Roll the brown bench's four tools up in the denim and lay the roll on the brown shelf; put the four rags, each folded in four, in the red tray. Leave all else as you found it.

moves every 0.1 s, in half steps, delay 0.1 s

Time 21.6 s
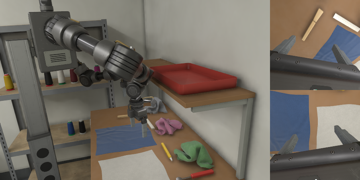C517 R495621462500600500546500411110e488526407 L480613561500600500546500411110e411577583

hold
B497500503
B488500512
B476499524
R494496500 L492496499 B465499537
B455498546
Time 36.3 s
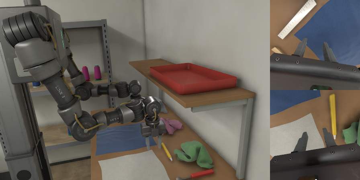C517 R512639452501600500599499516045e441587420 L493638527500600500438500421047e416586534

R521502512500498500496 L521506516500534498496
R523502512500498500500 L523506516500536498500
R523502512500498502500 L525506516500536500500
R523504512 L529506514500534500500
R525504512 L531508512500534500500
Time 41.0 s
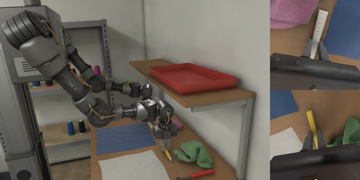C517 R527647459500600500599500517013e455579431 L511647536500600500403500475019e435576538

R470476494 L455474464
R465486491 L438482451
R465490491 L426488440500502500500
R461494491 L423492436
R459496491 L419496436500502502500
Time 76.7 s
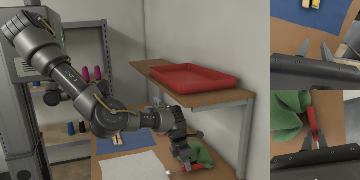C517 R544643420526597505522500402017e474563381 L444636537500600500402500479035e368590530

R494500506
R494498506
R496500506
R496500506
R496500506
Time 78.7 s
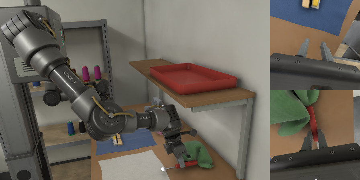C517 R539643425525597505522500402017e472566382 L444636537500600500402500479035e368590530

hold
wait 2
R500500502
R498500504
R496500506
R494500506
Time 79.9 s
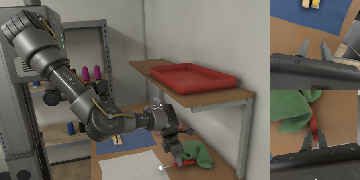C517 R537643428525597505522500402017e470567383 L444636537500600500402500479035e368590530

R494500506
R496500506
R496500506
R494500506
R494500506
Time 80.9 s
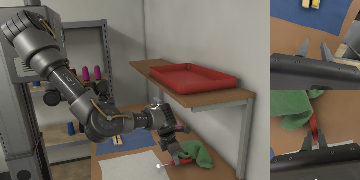C517 R534643430525597505522500402017e469568383 L444636537500600500402500479035e368590530

R494500506
R496500506
R496500506
R496498506
R496498506
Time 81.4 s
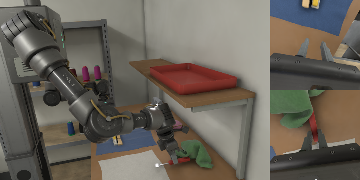C517 R533643432525597505522500402017e469569384 L444636537500600500402500479035e368590530

R496500506
R494500506
hold
R496498504
R496500506
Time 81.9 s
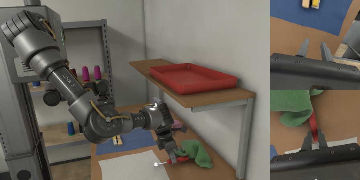C517 R532643433526597505522500402017e468569384 L444636537500600500402500479035e368590530

R494500506
R494500506
R494500506
R496500506
R496500506
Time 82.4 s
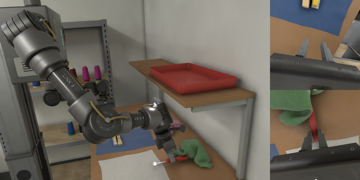C517 R530643435526597505522500402017e467570385 L444636537500600500402500479035e368590530

R496500506
R494500506
R494500506
R494498506
R496498506
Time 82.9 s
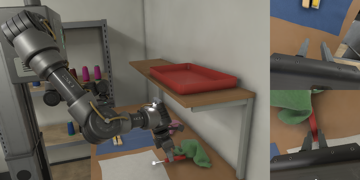C517 R529643436525597505522500402017e467571385 L444636537500600500402500479035e368590530

R496500506
R496500506
R496500506
R496500506
R496500506
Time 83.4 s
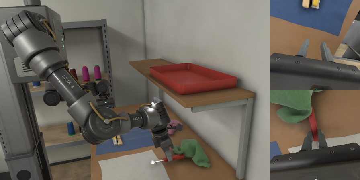C517 R528643437525597505522500402017e466571386 L444636537500600500402500479035e368590530

R496498506
R496498506
R496500506
R494500506
hold
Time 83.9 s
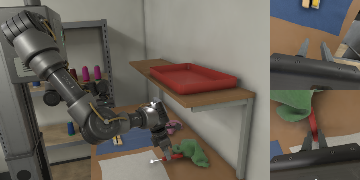C517 R527643439525597505522500402017e466572387 L444636537500600500402500479035e368590530

hold
hold
R498500502
hold
R496500506
R496500506
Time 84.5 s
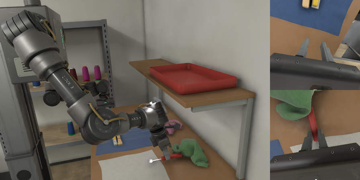C517 R526643440525597505522500402017e465572387 L444636537500600500402500479035e368590530

R494500506
R494498506
R494498506
R496500506
R496500506
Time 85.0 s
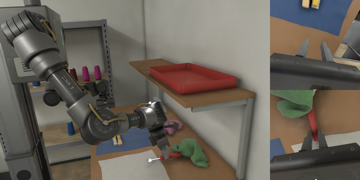C517 R524643441526597505522500402017e465573387 L444636537500600500402500479035e368590530

R496500506
R494500506
R494500506
R496500506
R496500506
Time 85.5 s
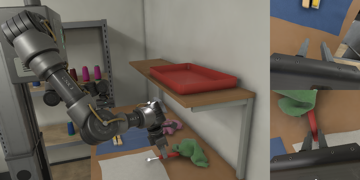C517 R523643442525597505522500402017e464573388 L444636537500600500402500479035e368590530

R496500506
R494498506e502498498
R496498506
R496498504
R496500506
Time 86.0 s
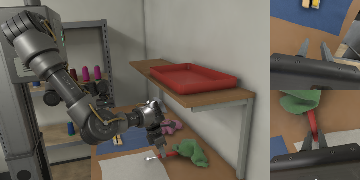C517 R522643444526597505522499402017e464573388 L444636537500600500402500479035e368590530

R494500506
R496500506
R496500506
R496500506
R494500506
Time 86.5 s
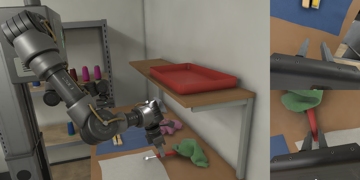C517 R521643445525597505522500402017e464574389 L444636537500600500402500479035e368590530

R494500506
R496498506
R496498506
R496500506
R496500506
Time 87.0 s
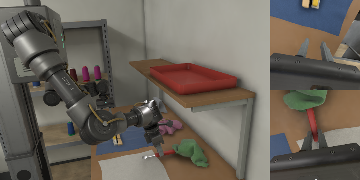C517 R519643447525597505522500402017e463575390 L444636537500600500402500479035e368590530

R496500506
R494500506
R494500506
R496500506
R496500506
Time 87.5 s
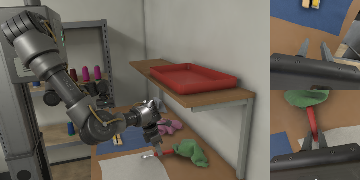C517 R518643448525597505522500402017e463575391 L444636537500600500402500479035e368590530

R494500506
R494498506
R496498504
R496500504
R496500504
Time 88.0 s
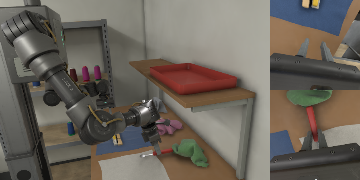C517 R517643449526597505522500402017e462576392 L444636537500600500402500479035e368590530

R494500506
R494500506
R494500506
R496500506
R496500506
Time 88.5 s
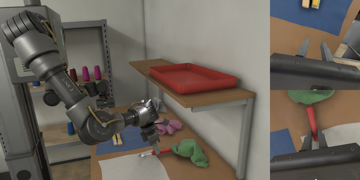C517 R515643451525597505522500402017e461576392 L444636537500600500402500479035e368590530

R496500506
R496500506
R496498504
hold
hold
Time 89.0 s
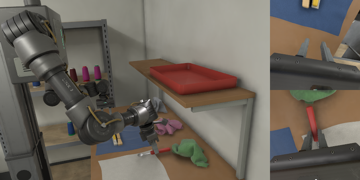C517 R514643452525597505522500402017e461577393 L444636537500600500402500479035e368590530

hold
R500500502
R498500504
R496500506
R494500506
R496500506
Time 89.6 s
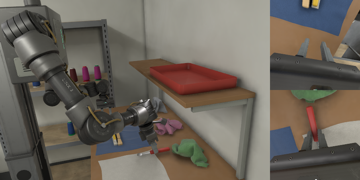C517 R514643453525597505522500402017e461577394 L444636537500600500402500479035e368590530

R496500506
R496498506
R494498506
R494500506
R496500506
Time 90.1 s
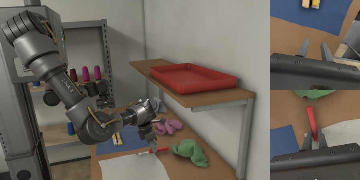C517 R512643454525597505522500402017e460578395 L444636537500600500402500479035e368590530

R496500504
R496500504
R494500506
R494500506
R496500506
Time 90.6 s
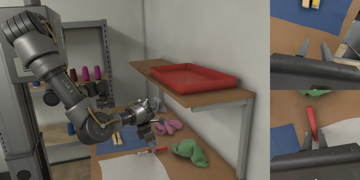C517 R511643455525597505522500402017e460578395 L444636537500600500402500479035e368590530

R496500506
R496500506
R494500506
R494500506
R494498506
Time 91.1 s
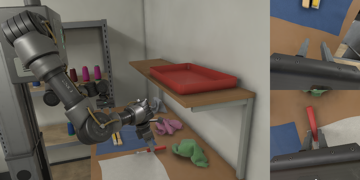C517 R510643457525597505522500402017e459579396 L444636537500600500402500479035e368590530

R496498506
R496500506
R496500504
R496500504
R496500506
